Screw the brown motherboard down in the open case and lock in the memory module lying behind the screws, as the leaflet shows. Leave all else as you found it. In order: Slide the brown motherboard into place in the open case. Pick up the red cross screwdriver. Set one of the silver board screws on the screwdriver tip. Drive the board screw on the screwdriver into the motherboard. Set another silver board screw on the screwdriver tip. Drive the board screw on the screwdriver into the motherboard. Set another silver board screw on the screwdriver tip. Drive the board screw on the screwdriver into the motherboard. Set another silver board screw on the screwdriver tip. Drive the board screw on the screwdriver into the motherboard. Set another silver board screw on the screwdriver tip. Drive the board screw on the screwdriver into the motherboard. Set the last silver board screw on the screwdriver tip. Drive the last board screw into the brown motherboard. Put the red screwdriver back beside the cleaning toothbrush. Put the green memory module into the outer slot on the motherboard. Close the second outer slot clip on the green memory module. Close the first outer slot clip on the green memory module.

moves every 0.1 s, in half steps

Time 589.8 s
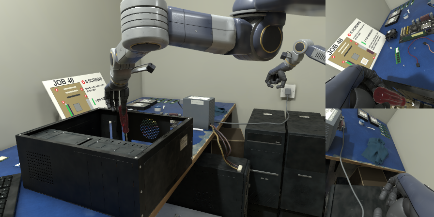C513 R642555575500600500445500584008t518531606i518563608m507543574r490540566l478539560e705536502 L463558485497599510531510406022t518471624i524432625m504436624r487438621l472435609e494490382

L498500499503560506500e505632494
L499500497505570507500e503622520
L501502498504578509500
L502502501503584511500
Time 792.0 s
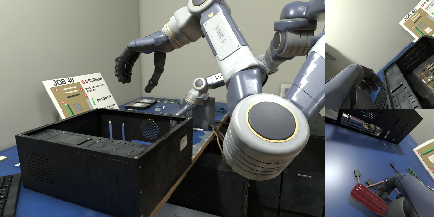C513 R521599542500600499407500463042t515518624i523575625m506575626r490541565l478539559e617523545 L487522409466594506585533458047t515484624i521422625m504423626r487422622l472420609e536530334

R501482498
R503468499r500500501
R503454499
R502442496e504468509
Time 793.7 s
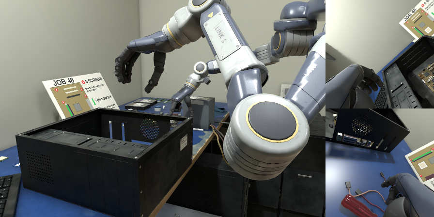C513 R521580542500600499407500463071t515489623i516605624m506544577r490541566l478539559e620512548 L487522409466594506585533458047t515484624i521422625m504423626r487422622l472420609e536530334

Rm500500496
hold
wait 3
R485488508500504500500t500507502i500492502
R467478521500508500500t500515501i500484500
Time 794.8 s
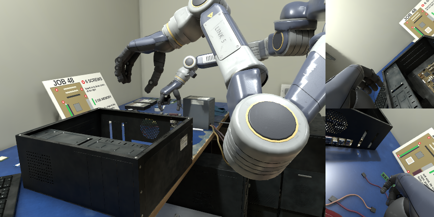C513 R506572551500600499403500475042t515506622i515582616m506544574r490540566l478539559e606507549 L487522409466594506585533458047t515484624i521422625m504423626r487422622l472420609e536530334

R425456544502520501500t501510485i500497493e421478492
R425458544502520501500t500507490i500498498e422480486
R429458542502520501500t499506498i501493498m500500499r500500499e424482481
R435462538502518501500t500501498i500498499m500499500r500499500e424486476
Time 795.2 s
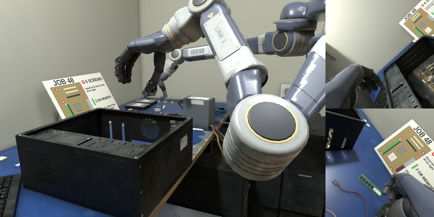C513 R489563561500600499400500490028t516517608i516575608m506544574r490540566l478539559e589502546 L487522409466594506585533458047t515484624i521422625m504423626r487422622l472420609e536531334

R444466534502514501500t501505498i501496499m500500499r500500499e426488473
R455474526502512501500t501513495i501491497m500500497r500500497l501500498
R467480519502510501500t500500499i500501500m500501500r500500501l501500501
R477484513502508501500i499505501m500500501r500500501
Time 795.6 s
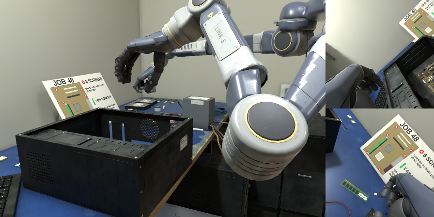C513 R478557568500600499400500500015t516526605i517568606m506544572r490540564l479539558e575500541 L487522409466594506585533458047t515484624i521422625m504423626r487422622l472420609e536530334

R490490506
hold
hold
R502498496
R503498499
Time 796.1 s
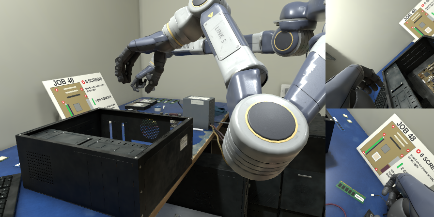C513 R476556569500600500400500502026t516519606i516575607m506544574r490540566l479539560e573500539 L487522409466594506585533458047t515484624i521422625m504423626r487422622l472420609e536530334

R504498500 B500500501
R508498502 B500500503
R512498506500502500500 B500500505
R519498512500504500500 B500500506
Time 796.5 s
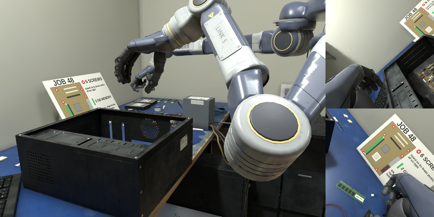C513 R476556569500600500400500501026t516519606i516575607m506544574r490540566l479539560e573500539 L487522408466594505585533459047t515484624i521422625m504423626r487422622l472420609e537530333

R521498516502504501500 B500500508
R527498518502504501500 B500500511
R528498519500504500500 B500500512
R532498526500506500500 B500500513
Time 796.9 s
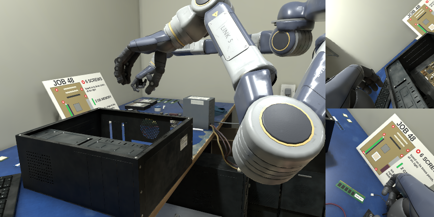C513 R477556569500600500400500502026t516518606i516575607m506544574r490540566l479539560e574500541 L487522404466594504586533462047t515484624i521422625m504423626r487422622l472420609e540530330

R534498529500506500500 B500500515
R538496531500506500500e526494511 B500500517
R540496532500508500500e528492512 B500500518
R543496534500508500500 B500499519
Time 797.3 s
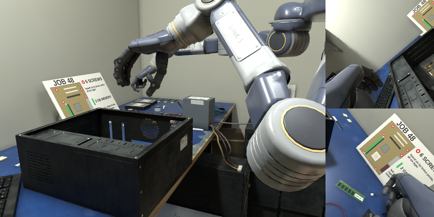C513 R477556570500600500400500502026t516518606i516575607m506544574r490540566l479539560e574499541 L488522397466594503588533466047t515484624i521422625m504423626r487422622l472420609e544531326

R547498536500508500500 B500499520
R549500541500508500500 B500500521
R549498541500508500500 B500500522
R551498540500510500500 B500500523
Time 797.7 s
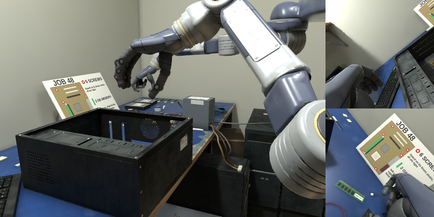C513 R477556570500600500400500502026t516518606i516575607m506544574r490540566l479539560e575500542 L490522389466594500590533472047t515484624i521422625m504423626r487422622l472420609e551531322

R551498540500510500500 B500500523
R552498543500510500500e536492512 B500500523
R553498546500510500500 B500500524
R553496546500508500500 B500500524
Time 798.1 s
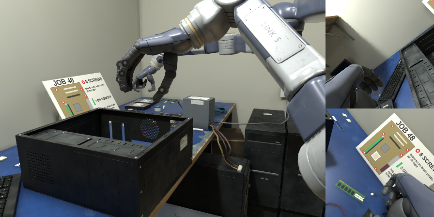C513 R477556570500600500400500502026t516518606i516575607m506544574r490540566l479539560e575499542 L493522379466594498592533479047t515484624i521422625m504423626r487422622l472420609e558531317

R552496543500508500500 B500500523
R552498543500510500500 B500500523
R550498542500510500500 B500500523
R549498539500508500500 B500499522
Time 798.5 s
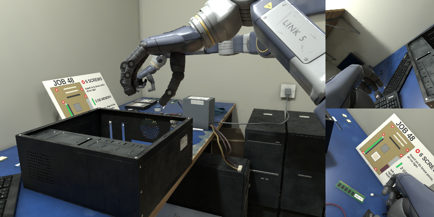C513 R477556570499600500400499502026t516518606i516575607m506544574r490540566l479539560e574500542 L496522371466594496593533484047t515484624i521422625m504423626r487422622l472420609e565531312

R548498538500508500500e527494509 B500499521
R543498538500508500500 B500500520
R542496536500508500500 B500500519
R541496533500508500500 B500500518
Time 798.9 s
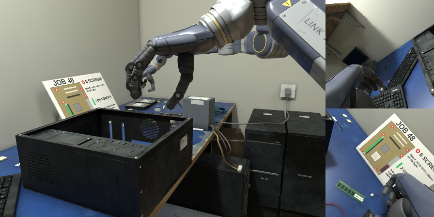C513 R477556570500600500400500502026t516518606i516575607m506544574r490540566l479539560e574499541 L499522362466594493594533491047t515484624i521422625m504423626r487422622l472420609e572531309

R539498529500506500500 B500500517
R534498527500506500500 B500500515
R530498525 B500500514
R526498523500504500500 B500500512
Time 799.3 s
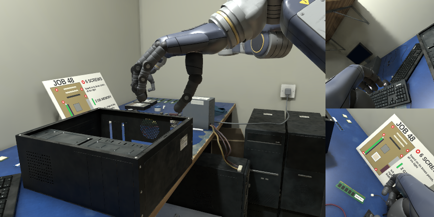C513 R476556569500600500400500501026t516518606i516575607m506544574r490540566l479539560e573500540 L502522356467594492594533496047t515484624i521422625m504423626r487422622l472420609e577531307

R524498519500504500500 B500500510
R521498516500504500500 B500500508
R517498511 B500500507
R512498506500502500500 B500500505
